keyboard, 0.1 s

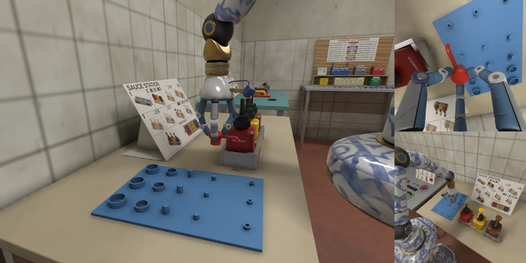R 47 166 548, -1 100 1, -94 -1 -35, 31, tips 0 -24 146, 20 11 146, -20 12 146. Base. Camera 314, 0 29 96, 100 2 0

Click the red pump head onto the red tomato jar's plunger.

> d3 r24 w5 x15
